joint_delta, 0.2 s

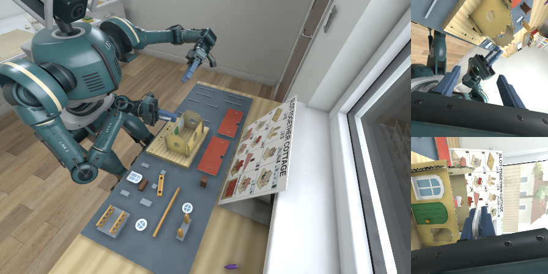R joints 20 15 -66 133 -46 -80 137, 414 -6 160, 98 15 -10, 8 13 99, 9. L joints 59 67 -46 109 133 -79 -111, 385 181 229, -14 -83 -54, 55 -52 65, 70. Torso joints 296. Base. Camera 707 -468 679, -20 62 -76, 93 37 5

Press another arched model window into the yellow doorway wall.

R614458552489762470345498 L579463457542413545745484 T499 B500500500
